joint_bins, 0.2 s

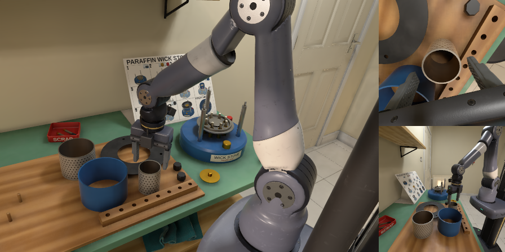R joints -8 27 105 0 47 74, 425 54 120, 1 0 -100, -91 -41 -1, 82. Torso joints 497. Base. Camera -44 524 650, 51 -69 -51, -77 -64 10

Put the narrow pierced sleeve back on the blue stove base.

128 134 130 128 120 128 190 128 128 128 128
